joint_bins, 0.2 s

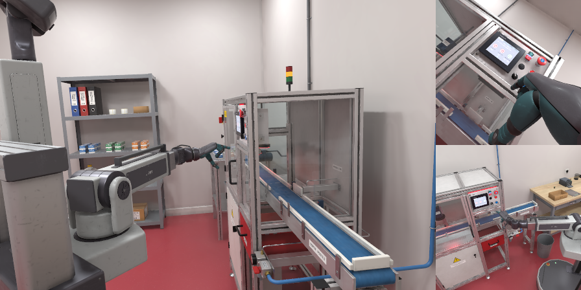R joints -20 91 46 -89 -52 88, 744 72 1147, 67 -43 -60, 52 -31 80, 65, tips 15 -10 122, 15 103 119, 6 36 87, -9 31 78, -19 32 70. Torso joints 671. Camera -377 -820 1397, 77 63 -13, 63 -78 -5

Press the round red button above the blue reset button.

133 140 113 124 136 122 177 128 128 128 128 128 128 128 128 128 128 128 128 128 128 128 128
